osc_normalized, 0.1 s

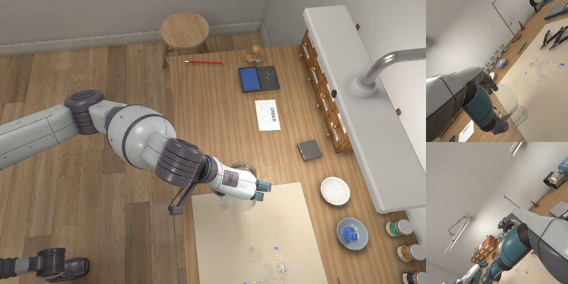R 757 -216 329, 26 96 -8, 96 -26 -4, 119, tips 21 -14 152, 30 130 154, 6 130 155. L 873 185 128, 17 15 -97, -95 31 -12, 84, tips 22 -7 154, 29 -111 155, 6 -111 154. Camera 774 -3 871, 6 42 -91, 99 -13 0

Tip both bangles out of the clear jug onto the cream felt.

[0.000, 0.000, 0.000, 0.000, 0.000, 0.000, -1.00, 0.000, 0.000, 0.000, 0.000, 0.000, 0.000, 0.000, 0.000, 0.000, -0.001, -0.029, -0.013, 0.081, -0.047, -0.049, -0.16, 0.000, 0.000, 0.000, 0.000, 0.000, 0.000, 0.000, 0.000, 0.000]
